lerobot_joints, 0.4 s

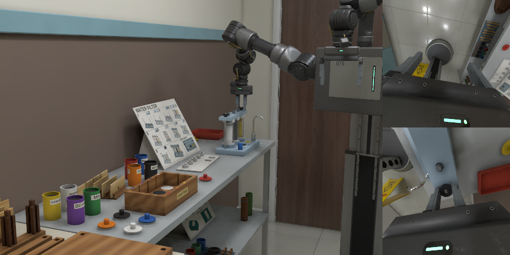R joints 152 61 58 105 59 18 75, -65 -698 203, 0 0 -100, 27 -96 0, 27. L joints 142 10 -116 105 -61 45 -160, 452 81 407, 0 0 -100, 26 -97 0, 110. Torso joints 804. Base. Camera 1994 758 528, -74 -65 -17, -66 75 0
{"right_j1.pos": 151.9, "right_j2.pos": 60.8, "right_j3.pos": 57.6, "right_j4.pos": 104.9, "right_j5.pos": 58.7, "right_j6.pos": 18.3, "right_j7.pos": 75.1, "right_grip.pos": 25, "left_j1.pos": 142.1, "left_j2.pos": 9.5, "left_j3.pos": -116.1, "left_j4.pos": 104.9, "left_j5.pos": -60.5, "left_j6.pos": 45.4, "left_j7.pos": -159.7, "left_grip.pos": 100, "t1.pos": 804.0, "forward.pos": 0.0, "left.pos": 0.0, "turn_left.pos": 0.0}

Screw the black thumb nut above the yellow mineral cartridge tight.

{"right_j1.pos": 152.0, "right_j2.pos": 60.8, "right_j3.pos": 57.9, "right_j4.pos": 104.9, "right_j5.pos": 58.3, "right_j6.pos": 18.1, "right_j7.pos": 126.5, "right_grip.pos": 0, "left_j1.pos": 142.1, "left_j2.pos": 9.5, "left_j3.pos": -116.1, "left_j4.pos": 104.8, "left_j5.pos": -60.6, "left_j6.pos": 45.5, "left_j7.pos": -159.7, "left_grip.pos": 100, "t1.pos": 804.0, "forward.pos": 0.0, "left.pos": 0.0, "turn_left.pos": 0.0}
